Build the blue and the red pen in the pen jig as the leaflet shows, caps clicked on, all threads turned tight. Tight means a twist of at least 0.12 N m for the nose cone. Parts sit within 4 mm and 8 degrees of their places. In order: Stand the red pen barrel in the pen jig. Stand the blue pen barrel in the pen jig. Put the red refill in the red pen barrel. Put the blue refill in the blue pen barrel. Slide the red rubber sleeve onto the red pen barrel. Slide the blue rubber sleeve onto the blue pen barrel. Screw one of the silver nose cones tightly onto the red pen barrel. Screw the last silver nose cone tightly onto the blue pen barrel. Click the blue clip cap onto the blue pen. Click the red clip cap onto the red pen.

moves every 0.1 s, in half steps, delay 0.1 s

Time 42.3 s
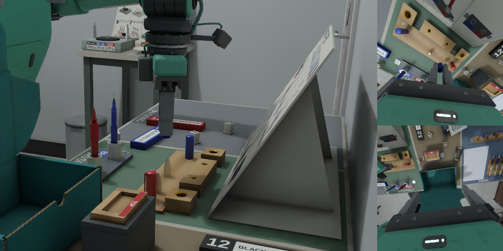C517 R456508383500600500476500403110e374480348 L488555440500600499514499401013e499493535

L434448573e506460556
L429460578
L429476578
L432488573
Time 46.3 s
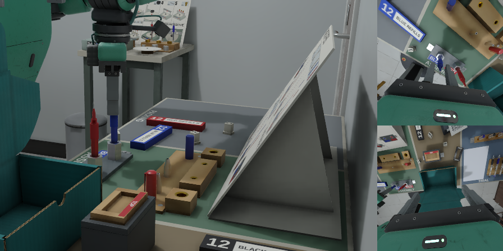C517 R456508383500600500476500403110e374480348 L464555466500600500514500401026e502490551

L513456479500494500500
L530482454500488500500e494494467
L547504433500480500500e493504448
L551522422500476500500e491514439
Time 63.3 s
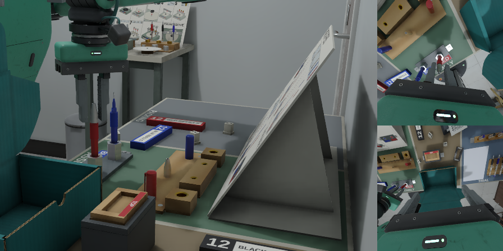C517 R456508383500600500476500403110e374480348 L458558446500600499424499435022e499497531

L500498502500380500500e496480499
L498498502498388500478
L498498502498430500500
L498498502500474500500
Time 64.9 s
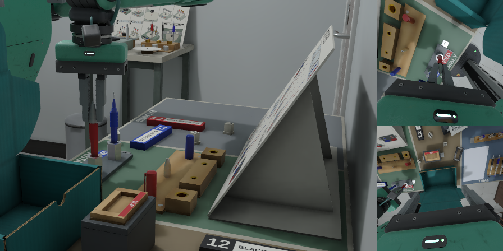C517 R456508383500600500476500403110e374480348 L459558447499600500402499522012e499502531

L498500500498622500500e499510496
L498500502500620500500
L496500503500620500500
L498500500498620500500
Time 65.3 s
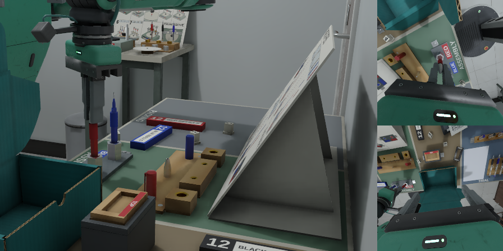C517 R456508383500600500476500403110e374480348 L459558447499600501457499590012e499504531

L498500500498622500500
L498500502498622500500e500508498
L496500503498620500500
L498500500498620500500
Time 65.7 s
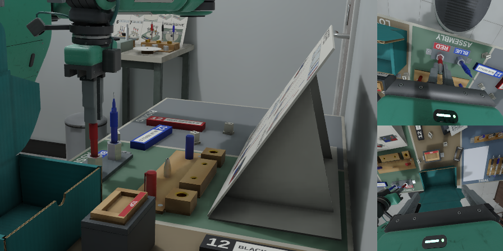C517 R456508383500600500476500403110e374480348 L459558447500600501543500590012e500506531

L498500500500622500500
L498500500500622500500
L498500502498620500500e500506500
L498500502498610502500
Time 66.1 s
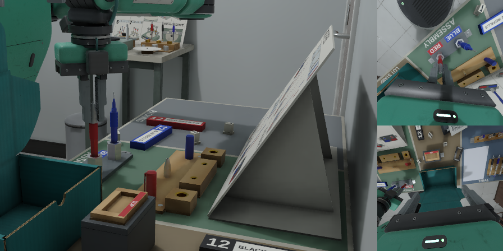C517 R456508383500600500476500403110e374480348 L459558446501600501598499522012e500508530

L498500502498570502500
L498500500498526500500
hold
hold
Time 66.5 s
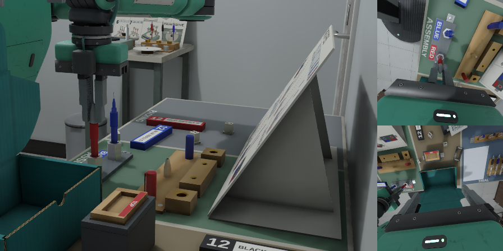C517 R456508383500600500476500403110e374480348 L459558446500600500598500480012e500508530

hold
L498500502500500500510
hold
hold
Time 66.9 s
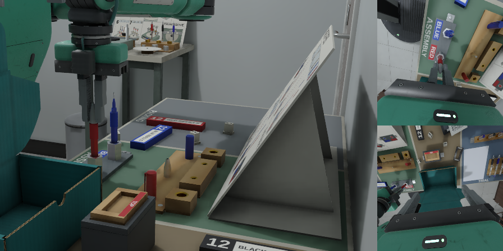C517 R456508383500600500476500403110e374480348 L459559446501600501598500480022e500508530

L498498502
L498498502498492500500
L498498502498452500500
L498498502500406500500e500494500
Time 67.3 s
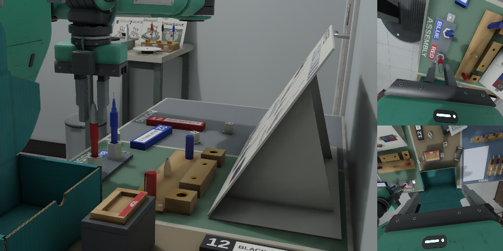C517 R456508383500600500476500403110e374480348 L459559446500600500599500487022e500509531

L498498502500384500500
L498498502500380500500
L498498502500380500500e500492502
L498498502500378500500
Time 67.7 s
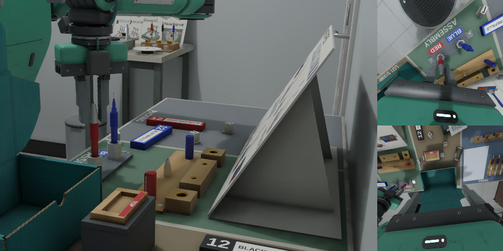C517 R456508383500600500476500403110e374480348 L459559446500600500576500565022e500507531

L498498502500378500500
L498498502500380500500e500492502
L498498502500380500500
L498498502500380500500
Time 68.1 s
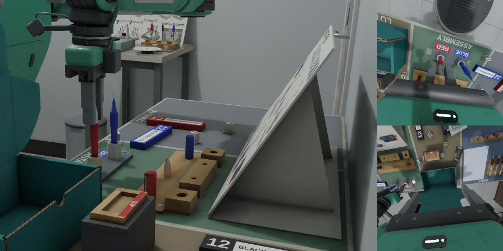C517 R456508383500600500476500403110e374480348 L459559446499600500497500600022e500505531

L498498502500378500500e497488496
L498498502500378500500
L498498502500380500500
L498498502500380500500e498484498
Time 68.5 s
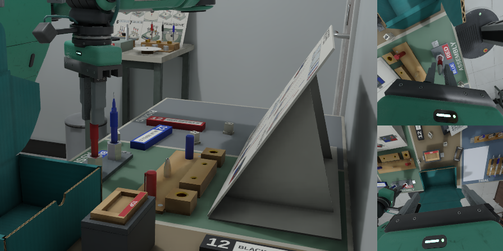C517 R456508383500600500476500403110e374480348 L458559446499600499420500559022e500503531

L498498502500380500500
L498498502500380500500
L498498502500380500500e498486498
L500498502500378500500
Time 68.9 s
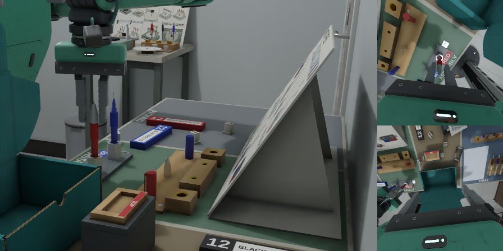C517 R456508383500600500476500403110e374480348 L458559446500600499403499475022e499499531

L498498502500380500500
L498498502500378500500e498484500
L498498502500380500500
L498498502500390500478e496480499
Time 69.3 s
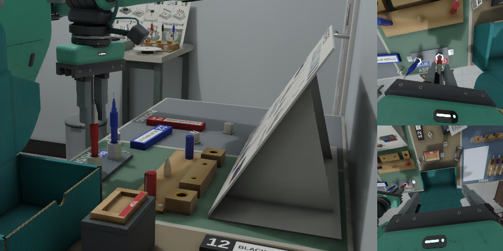C517 R456508383500600500476500403110e374480348 L459559446500600500460500408022e498495531

L498498502498430500500
L498498502498474500500
L498498502500496500500
L498498502500508500500
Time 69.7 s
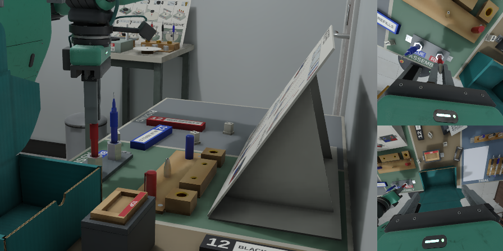C517 R456508383500600500476500403110e374480348 L459559446500600499501499400012e498494531

L498498502500550500500
L498498502500594500500
L498498502500616500500
L498498502500620500500e502516498
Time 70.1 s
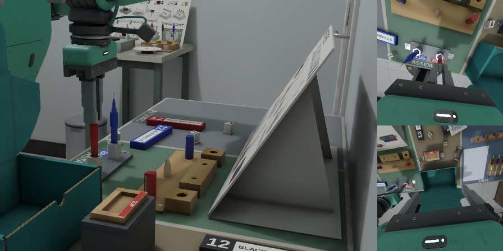C517 R456508383500600500476500403110e374480348 L459559446500600500456500410012e499497531

L498498502498620500500
L498498500498622500500
L498498500498620500500
L498500500498620500500e502514500
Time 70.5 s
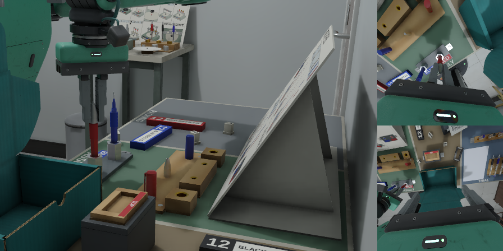C517 R456508383500600500476500403110e374480348 L459559447499600500402499478012e499501531

L498500500498622500500
L498500500498622500500
L498500500498620500500
L496500501498620500500e499510496
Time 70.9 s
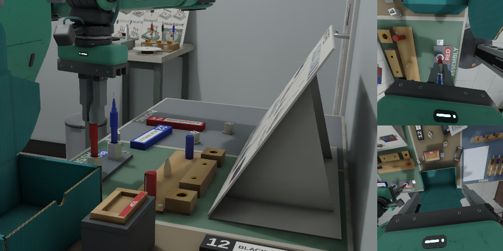C517 R456508383500600500476500403110e374480348 L459559447499600500422499563012e500504531

L496500501498620500500
L496500501498620500500
L496500501500622500500
L496500503500620500500
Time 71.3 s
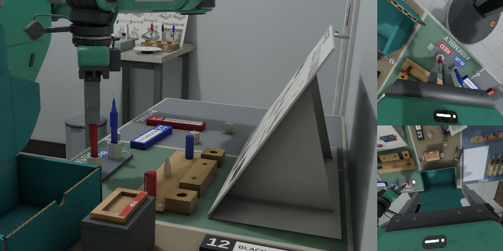C517 R456508383500600500476500403110e374480348 L459559446500600500499500600012e500506530

L498500502498616500500e500510498
L498500502498608502500
L498500500498598502500
L498498500498588500500
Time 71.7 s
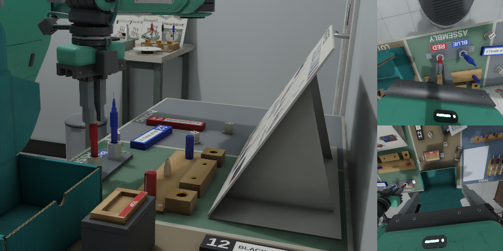C517 R456508383500600500476500403110e374480348 L459559447500600501574500567012e500508530

L496498501498576500500e500502500
L496498503498562500500
L498498502500536500500
hold
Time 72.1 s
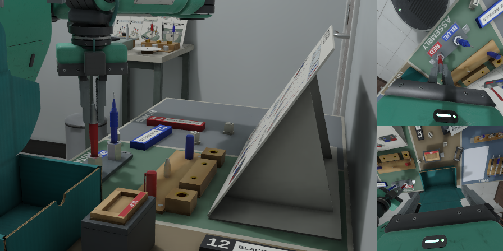C517 R456508383500600500476500403110e374480348 L459559447500600500597500522012e500508530

hold
L498498502498516500500
L498498502498532500500
L498498502498534500500
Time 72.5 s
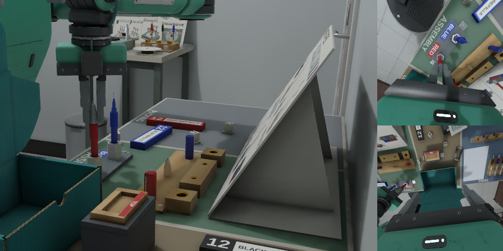C517 R456508383500600500476500403110e374480348 L459559446500600500599500513012e500508530

L498498500500532500500
L498498500500530500500
L496498503498524500500
L496498503498514500500
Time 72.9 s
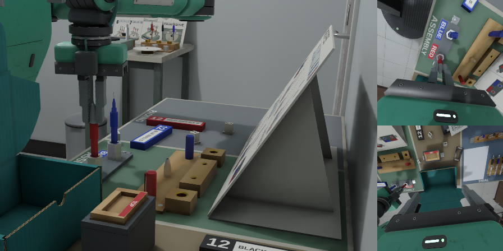C517 R456508383500600500476500403110e374480348 L459559446500600501599500489012e500509530

hold
hold
L498498502500500500510
hold
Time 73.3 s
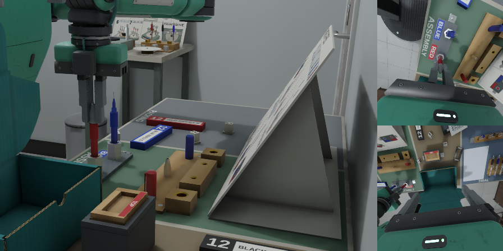C517 R456508383500600500476500403110e374480348 L459559446501600500599499485012e500509530

hold
L498500502
L498500502498494500500
L498498502498464500500
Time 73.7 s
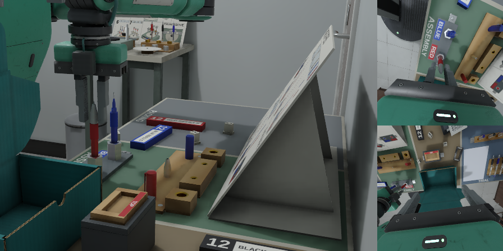C517 R456508383500600500476500403110e374480348 L459559446500600500599500486022e500509530

L498498502500430500500e500494500
L498498502500404500500
L498498502500392500500
L498498502500386500500e500490502
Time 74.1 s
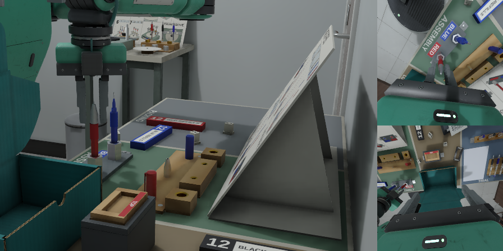C517 R456508383500600500476500403110e374480348 L458559446500600500592500540022e500508530

L500498502500386500500
L500496502500386500500
L498498502500386500500
L498498502500396500500e500492502
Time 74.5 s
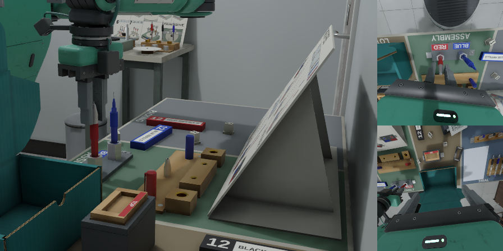C517 R456508383500600500476500403110e374480348 L459559446499600500530500595022e500506531

L498498502500414500478
L498498502500448500500
hold
hold
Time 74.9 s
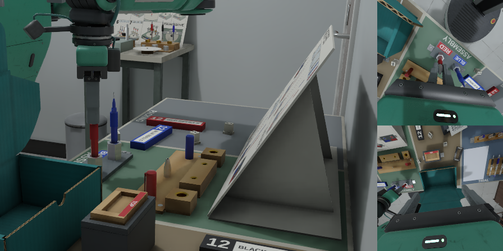C517 R456508383500600500476500403110e374480348 L459559446499600500480500598012e500505531

L498498502500508500500
L498498502500546500500
L498498502500588500500
L498500502500606500500e500504498
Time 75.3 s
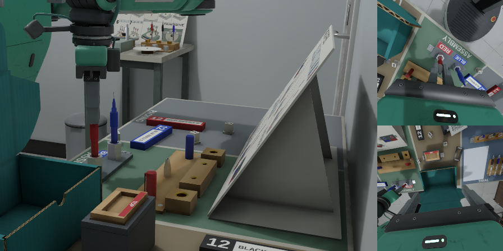C517 R456508383500600500476500403110e374480348 L459559446499600500503500600012e500506531

L498500502500604500500
L498500502500596498500
L498500500498590500500
L498500500498582500500
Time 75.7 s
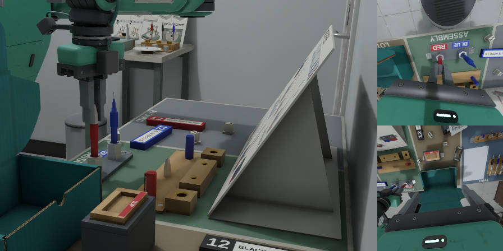C517 R456508383500600500476500403110e374480348 L459559447500600501569500573013e500507531

L498500500498574500500
L496500501500564500500
L496498501500552500500
L496498501500532500500
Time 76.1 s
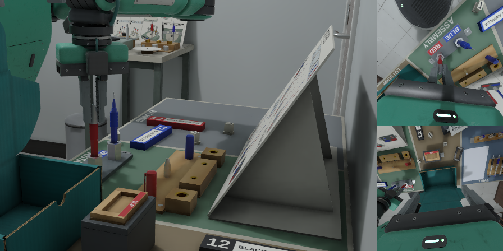C517 R456508383500600500476500403110e374480348 L459559447500600501596500530012e500508530

hold
hold
L496498503498516500500
L496498503498532500500e500496502
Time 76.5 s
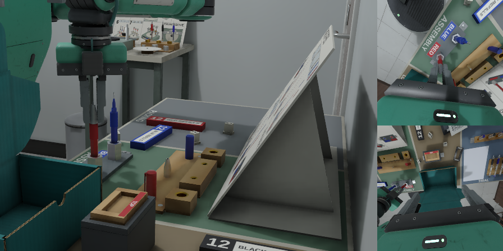C517 R456508383500600500476500403110e374480348 L459559446500600500598499520012e500509530

L496498503500536502500
L496498501500534502500
L498498500500530500500
L498498500498522500500
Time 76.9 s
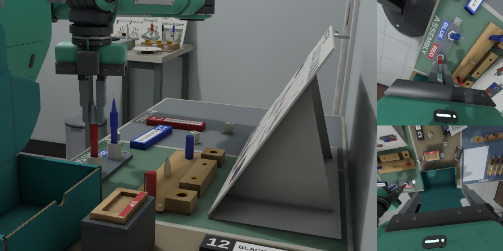C517 R456508383500600500476500403110e374480348 L459559446500600500600500495012e500508530

L496498503498504500500
L496498503500486500500
L496498503500484500500
L498498502500490500512
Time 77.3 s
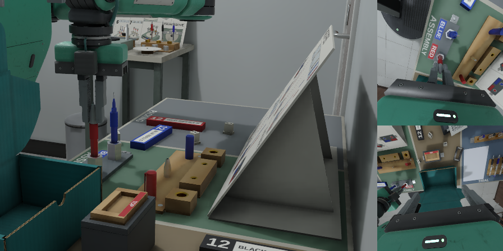C517 R456508383500600500476500403110e374480348 L459559446500600500600500495012e500508530

hold
hold
L498500502
L498498502
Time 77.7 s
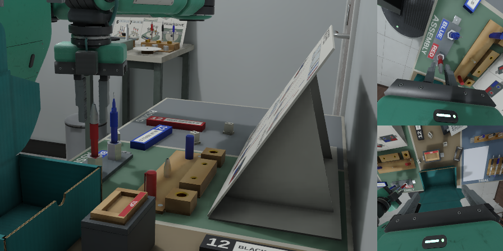C517 R456508383500600500476500403110e374480348 L459559446500600500600500497024e500508530

L498484502
L498466502
L498454502
L500450502500496500500
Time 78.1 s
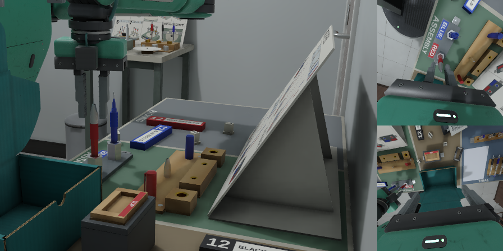C517 R456508383500600500476500403110e374480348 L459554446500600500600500497024e499506530

L511462502500488500500
L521482502500476500500
L527496503500454500500e504494513
L527502505500434500500e504494513
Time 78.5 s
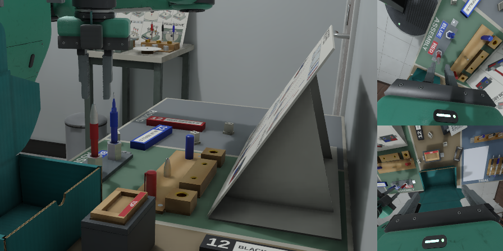C517 R456508383500600500476500403110e374480348 L462548446500600500599500511024e500503532

L527504503500416500500e504494513
L525506502500402500500e501494506
L525508504500396498500e501494508
L525510504500394498500e501494508
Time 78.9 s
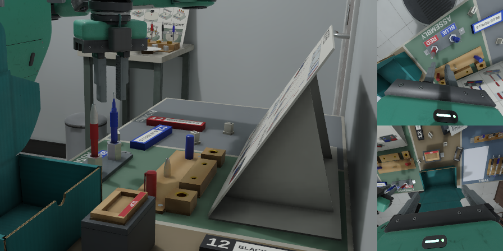C517 R456508383500600500476500403110e374480348 L468550446499600500572500569024e500501534

L525508504500394500500
L525510504500394500500
L525512502500394500500e501496504
L525512502500394500500
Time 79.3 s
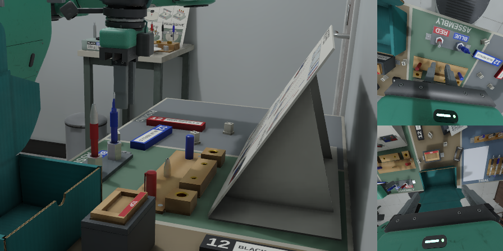C517 R456508383500600500476500403110e374480348 L474552447499600500502500600024e501500536

L523510504500394500500
L523512504500392500500
L523514502500394500500e501496504
L523514502500394500500e501494504
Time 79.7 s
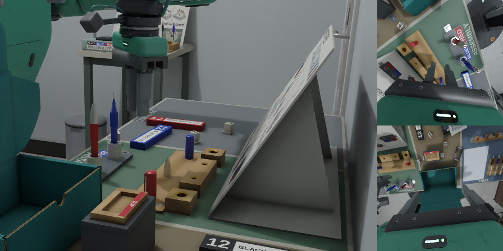C517 R456508383500600500476500403110e374480348 L479555446499600500430499571024e501500538

L521514502502392500500e500498502
L521516502500394500500e500500502
L521518502500394498500e500500502
L519518503500392498500e500502502
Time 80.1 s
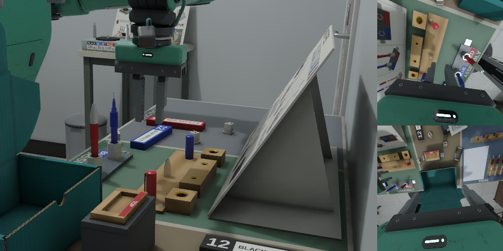C517 R456508383500600500476500403110e374480348 L484559446499600499400499500024e502499539

L517520503500394500500e500502500
L517520503500398500500e500502500
L517520503500412500500e500504498
L513522504500428500500
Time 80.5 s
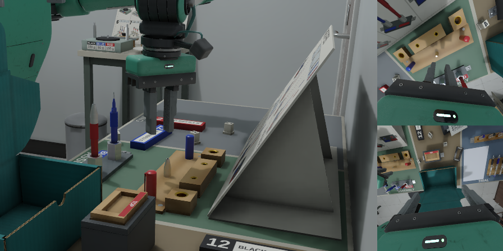C517 R456508383500600500476500403110e374480348 L488564446499600499428499431024e502499539

L511522502500450500500
L509518503500470500500
L502510502500486500500
hold
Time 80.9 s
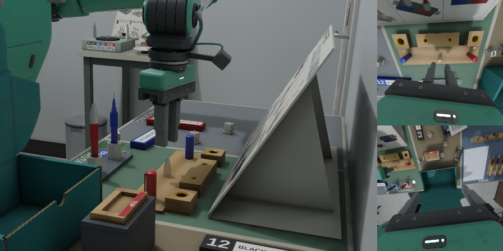C517 R456508383500600500476500403110e374480348 L491568446499600499455499411024e502501539

L498498502
hold
L498500502
L498516502
L498534502
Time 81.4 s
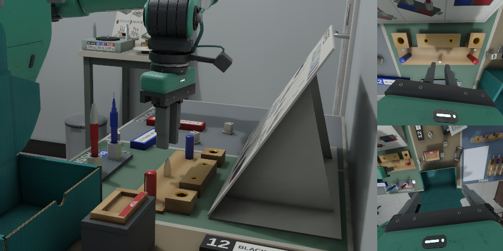C517 R456508383500600500476500403110e374480348 L491569446499600499455499411024e502502539

L498550502
L498556502
L498542502500500498500e499518494
L498524502
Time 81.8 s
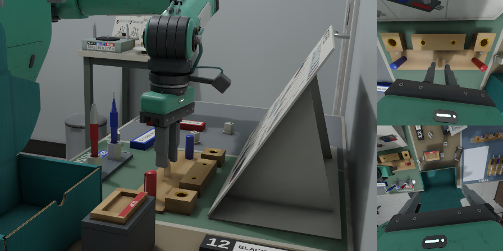C517 R456508383500600500476500403110e374480348 L491580446499600499455499411024e502508538

L498508502
L498502502498500500476
hold
hold
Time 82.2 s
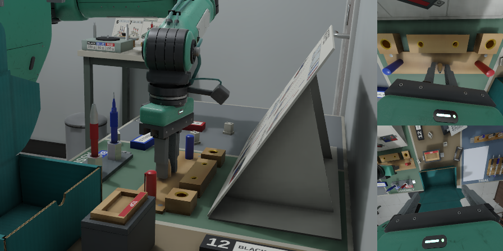C517 R456508383500600500476500403110e374481348 L491582446500600499455499411014e502508538

hold
L498494502
L498480502
L498460502
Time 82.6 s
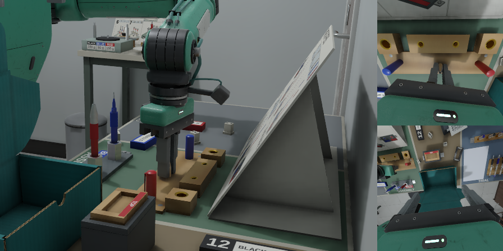C517 R456508383500600500476500403110e374481348 L491581446500600499455499411012e502508539

L498428502500498500500
L495402507500490500500e497444505
L479394518500464500500
L459402532500434500500
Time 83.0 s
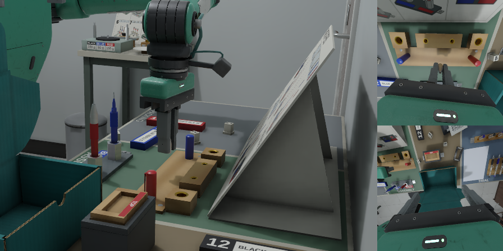C517 R456508383500600500476500403110e374480348 L490565447500600499461499408012e502497541

L441418545502416500500
L428432552502408500500e492436532
L419450557500404502500e490438532
L417466560500406502500e490446532
